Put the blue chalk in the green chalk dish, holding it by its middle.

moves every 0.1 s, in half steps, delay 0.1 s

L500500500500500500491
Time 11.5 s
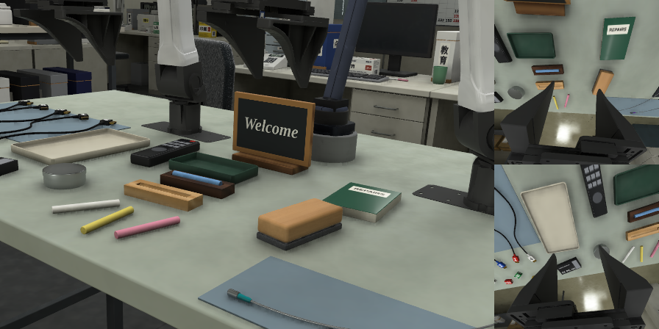C516 R441523467502600502576500435075 L512522423502600499576498435075

R497500503 L488504504499510502500
R491500507 L471512509501528503477
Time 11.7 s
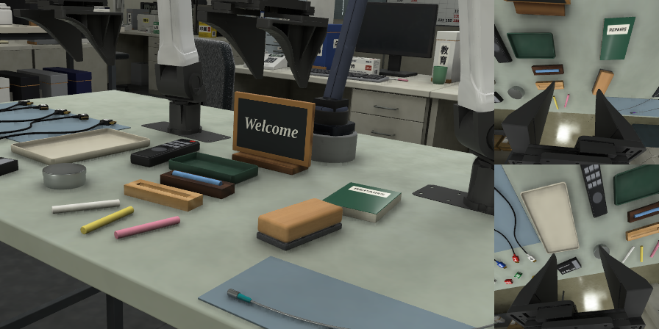C516 R441523467502600502576500435075 L512522423502600499576498435066

R488500510 L448524515501550503500
R486500514 L430536524500570500485
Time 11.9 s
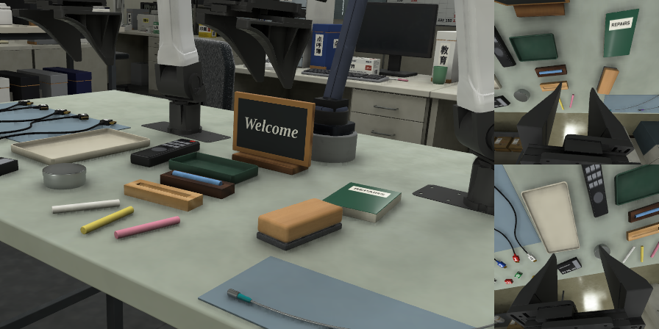C516 R439523468502600502576500435075 L507524425500600499564499423050

R486500516 L422546529501580498500
R483498517 L423552530501584498484
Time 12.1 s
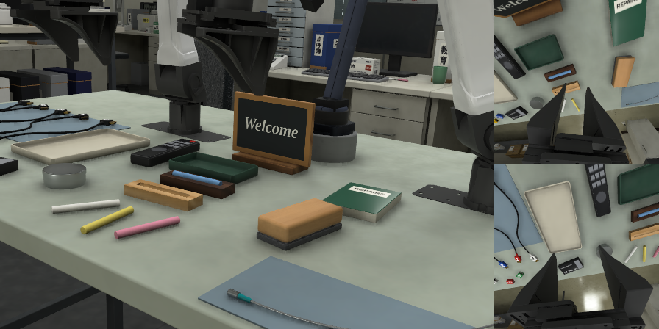C516 R438523469502600503576500435075 L502527427500600499547499412035

R481498517 L430562528500586500500
R481498517 L437570527502586501500
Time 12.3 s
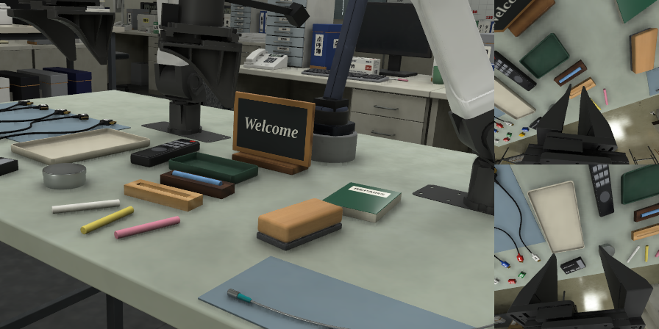C516 R436523471502600502576500435075 L493534430500600499513499401019

R484500515 L450574520502578501500
R487500512 L466570513502566501500
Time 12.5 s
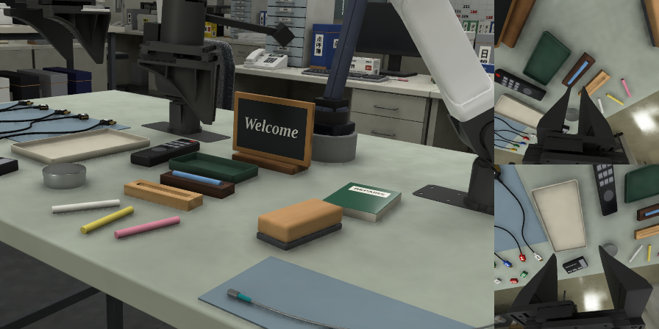C516 R435523472502600502576500435075 L488541432500600499486499401019

R493500508 L480556508500552500500
R496498505 L490544503500538500500
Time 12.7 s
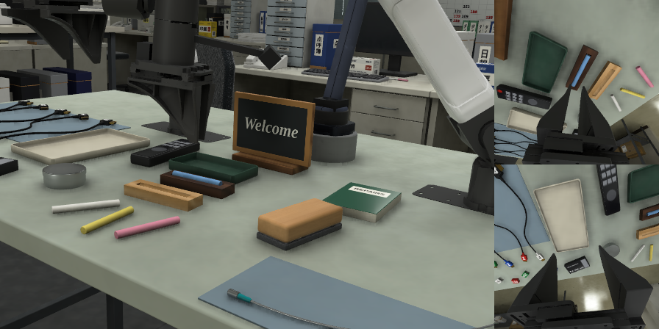C516 R434523473502600502576500435075 L486546433499600500468499405019

L497532501501524498500
L502522501501514498500
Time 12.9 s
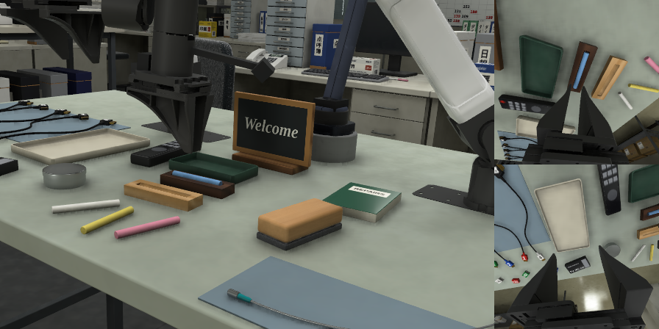C516 R434523473502600503576500435075 L485549433499600500459500409019

hold
hold
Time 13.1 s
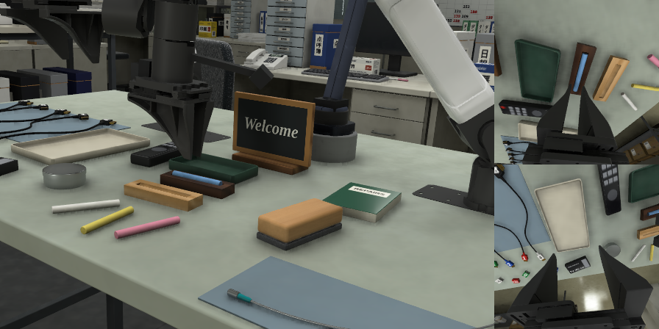C516 R434523473502600503576500435075 L485550433500600500457500410019

hold
L506516496500504494500
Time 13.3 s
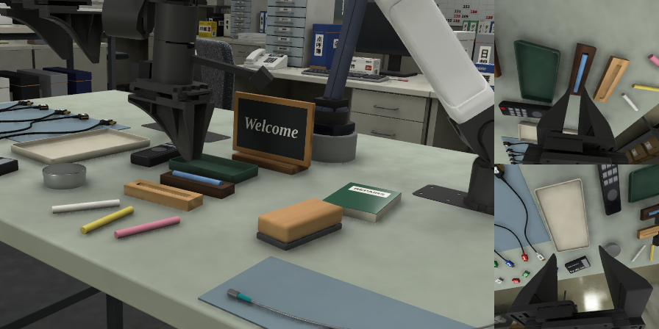C516 R434523473502600503576500435075 L485550433500600500457500410019

L512530490500506487500
L513540492499504485500
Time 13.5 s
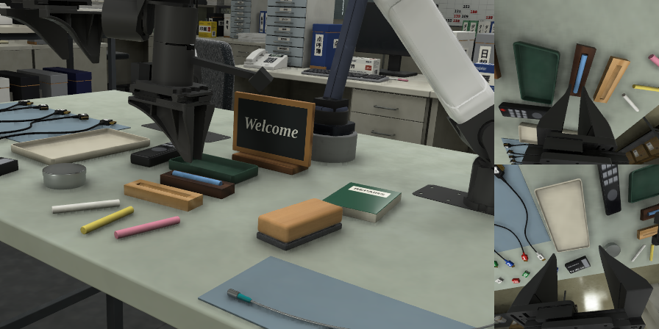C516 R434523473502600503576500435075 L486553432503600500456501410019

L508542494500502489500
L504534499
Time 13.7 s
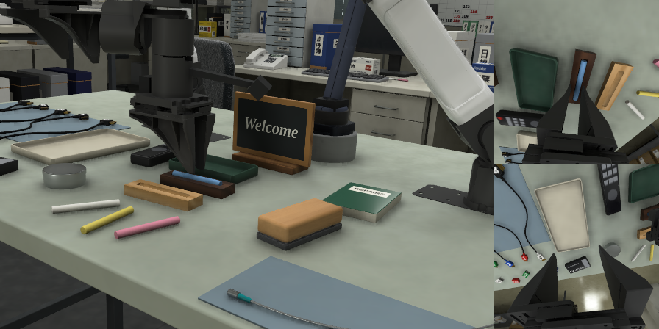C516 R434523473502600503576500435075 L487556432507600499455502411019

L503524499
L503522497501500496497
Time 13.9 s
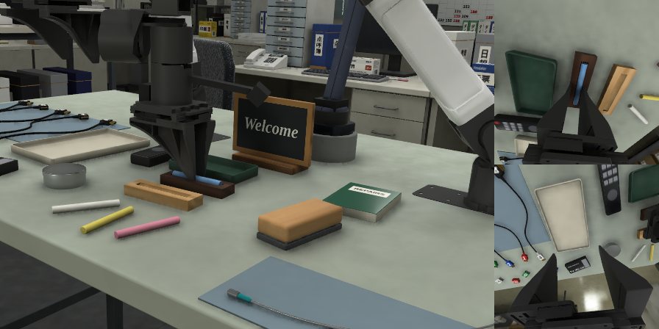C516 R434523473502600503576500435075 L487557432507600499455502411019

L503522499
L503522499501500496497
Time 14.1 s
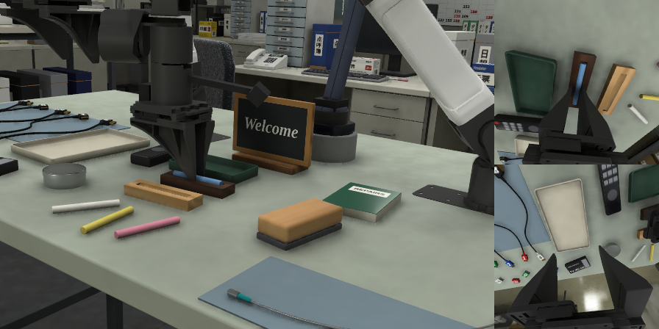C516 R434523473502600503576500435075 L487557432507600499455503411016

hold
L502522501501500496497
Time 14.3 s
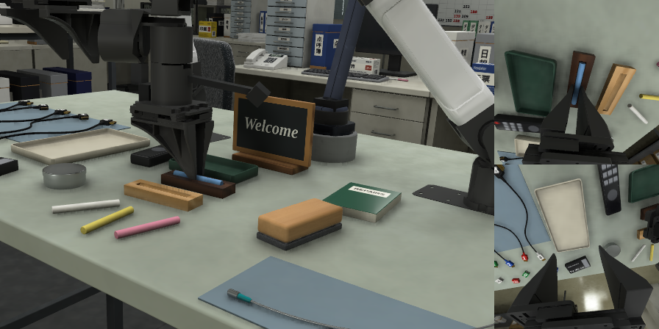C516 R434523473502600503576500435075 L487557431507600499455502411013

hold
L503522499501500496497
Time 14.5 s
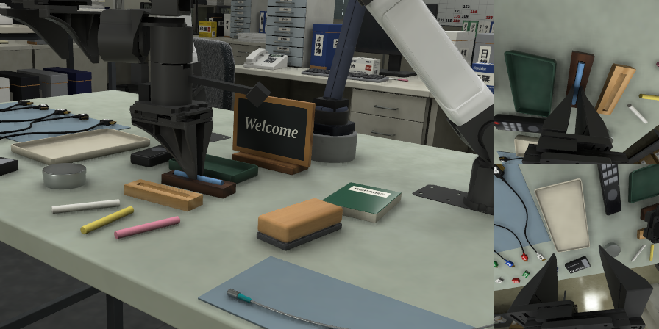C516 R434523473502600503576500435075 L487557432507600499455502411010

hold
L504522501501500496500
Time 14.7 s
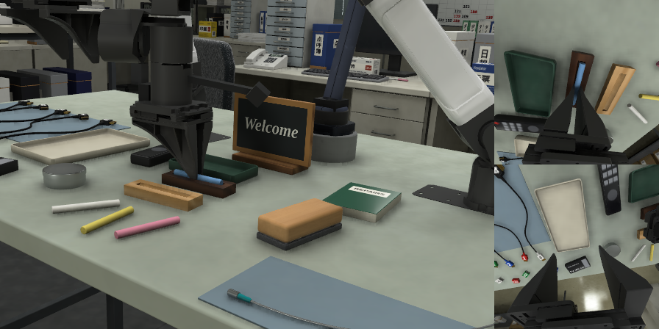C516 R434523473502600503576500435075 L487557431506600499455502411008

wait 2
L504506499
L505488504
L507470522501502496500
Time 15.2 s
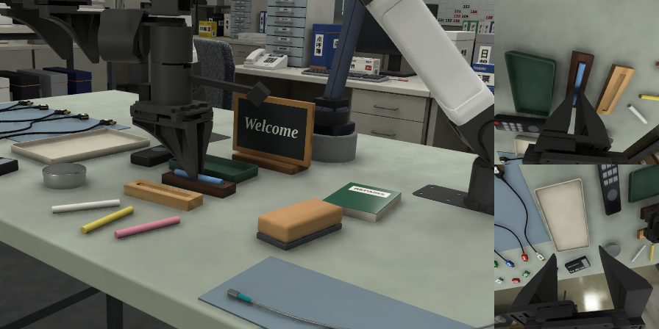C516 R434523473502600503576500435075 L487556432507600499454502411008

L506462538500504500500
L509470563500506500500
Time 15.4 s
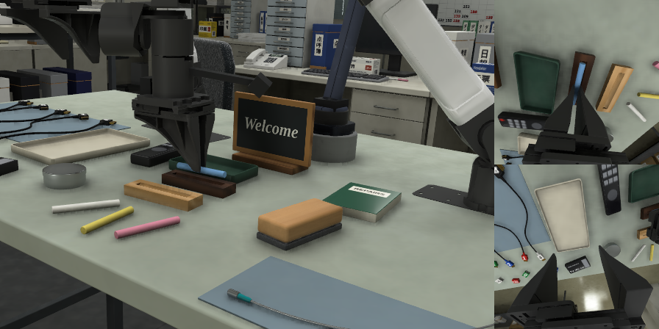C516 R434523473502600503576500435075 L488552435509600499454503411008

L515482577502506501500
L514494573502506501500
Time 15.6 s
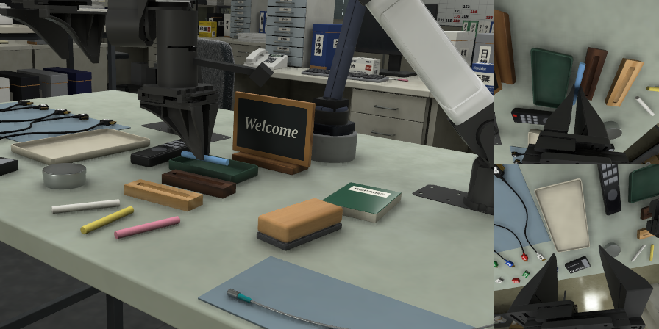C516 R434523473502600503576500435075 L490551442509600499452503413008

L511502559
L506508543499504502500
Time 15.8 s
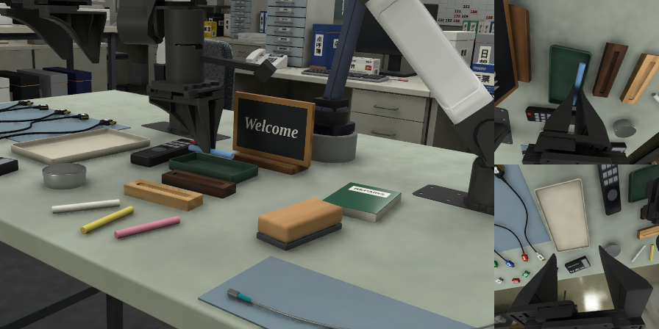C516 R434523473502600502576500435075 L491551448509600499450503413008

L503512529
L503514516
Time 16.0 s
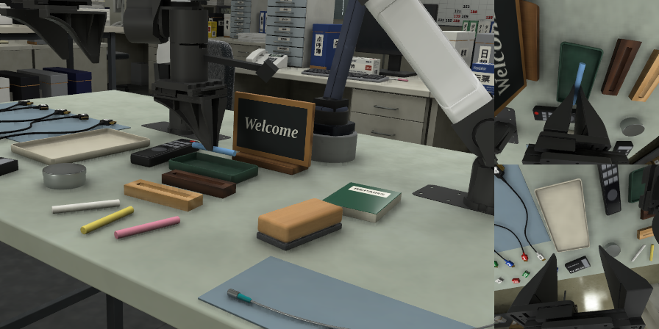C516 R434523473502600502576500435075 L491551451507600499449502414008

L504512506
hold
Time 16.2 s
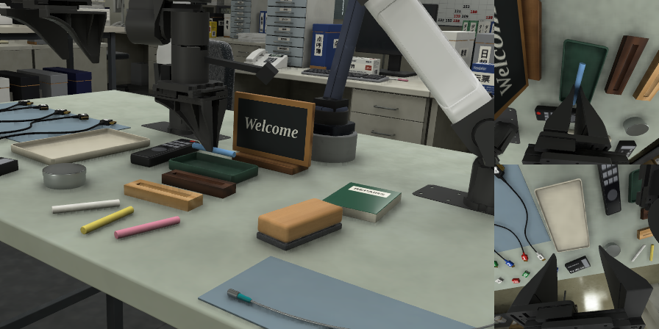C516 R434523473502600503576500435075 L491552452507600499449502414008

hold
hold
L503518497498496499500
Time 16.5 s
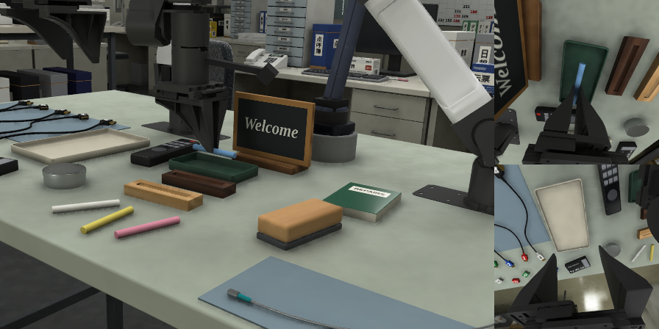C516 R434523473502600503576500435075 L491552452507600499449503414008

L502530494497494501500
L504536495497496501500
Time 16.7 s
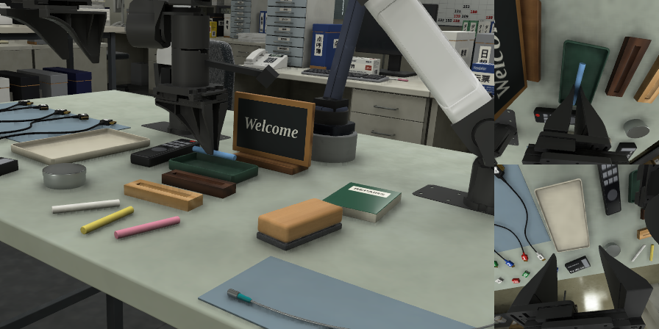C516 R434523473502600503576500435075 L491555451507600498451502413008

L499528496
L499518497
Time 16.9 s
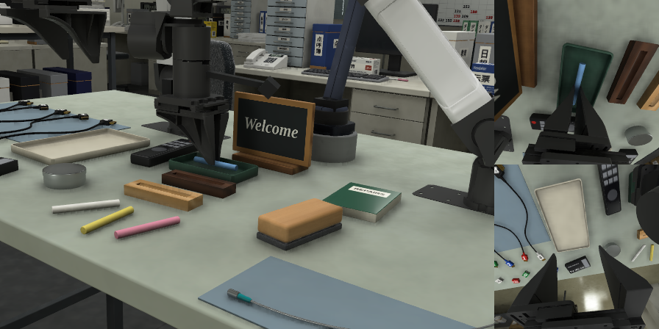C516 R434523473502600503576500435075 L492558451507600498451501413008

L499512497
hold
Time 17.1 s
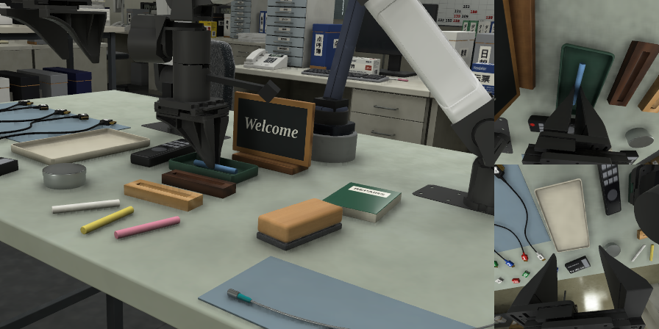C516 R434523473502600503576500435075 L492558451507600498451501413008

L499510497
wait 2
L499510497499498502514
hold
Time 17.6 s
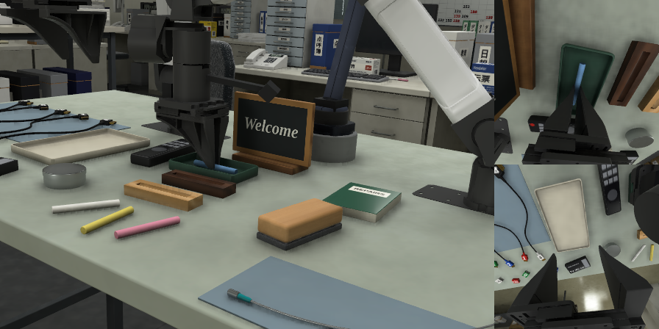C516 R434523473502600503576500435075 L492558451507600498451501413008

hold
L497506497
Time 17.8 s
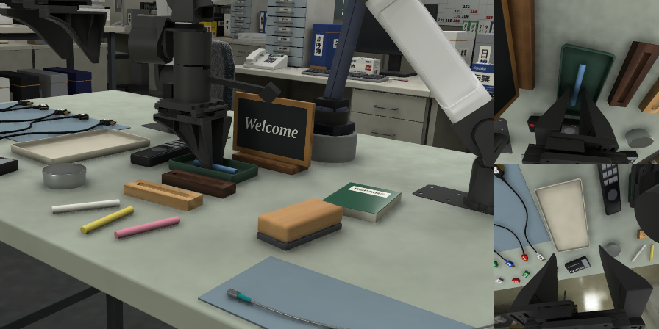C516 R434523473502600503576500435075 L492559451506600498451501413022

L497496497
L497476497
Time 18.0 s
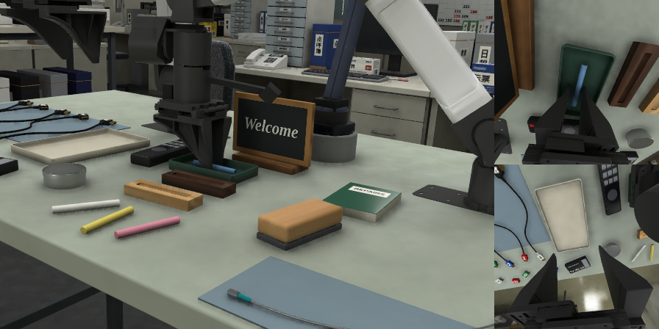C516 R434523473502600503576500435075 L492559451506600498451501413022

L495452496500500500519
L492430493
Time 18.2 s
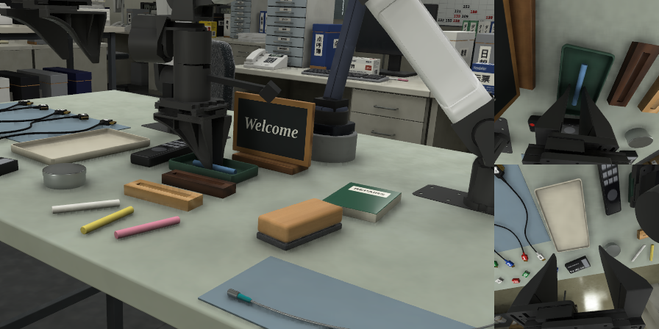C516 R434523473502600502576500435075 L492556451507600498451501413022

L491420490499500504533
L489422490500500506500
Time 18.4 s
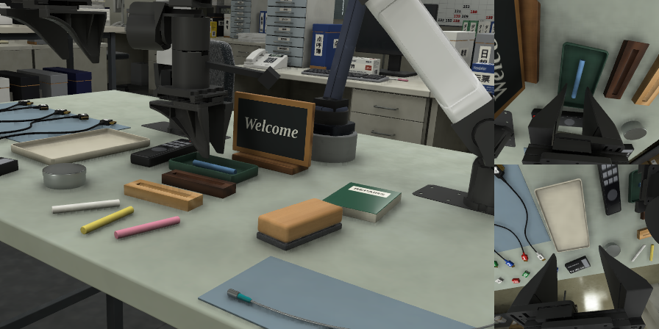C516 R434523473502600502576500435075 L491549450507600498451501413052

L492434493501500509500
L494450492503500510500
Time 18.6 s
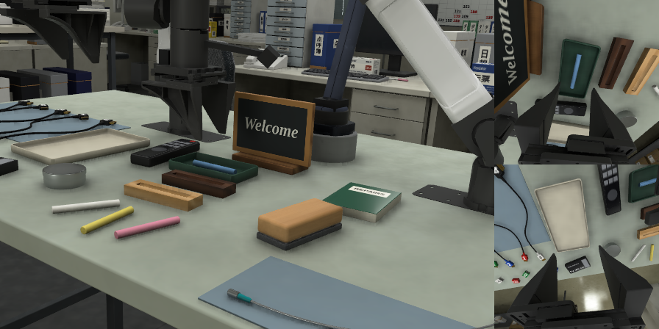C516 R434523473502600502576500435075 L490542449505600498451500413055

L496468492502500507500
L498484495501500504500
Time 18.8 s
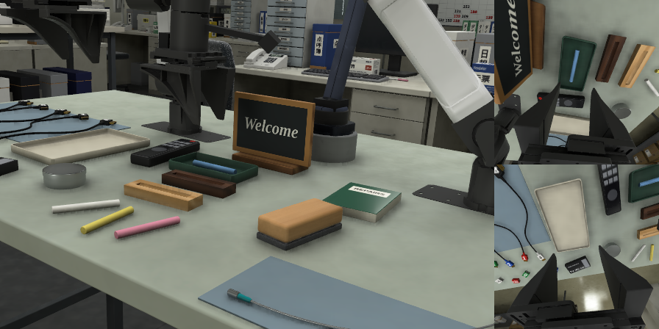C516 R434523473502600502576500435075 L490539449502600499451500413055

hold
hold
